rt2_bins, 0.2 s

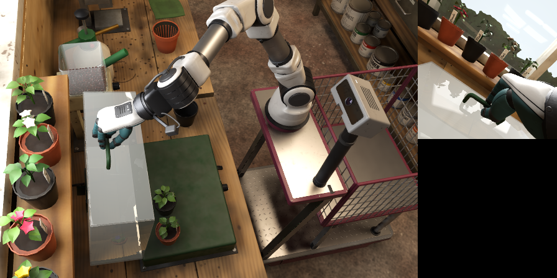R 924 190 1267, 32 0 -95, 95 0 32, 0, tips 15 38 124, 16 56 127, 6 43 74, -10 40 66. Camera 847 736 2080, -17 -53 -83, -98 21 7

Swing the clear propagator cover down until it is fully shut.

0 120 128 128 127 127 126 255 128 130 128 128 130 128 128 128 128 128 128 128
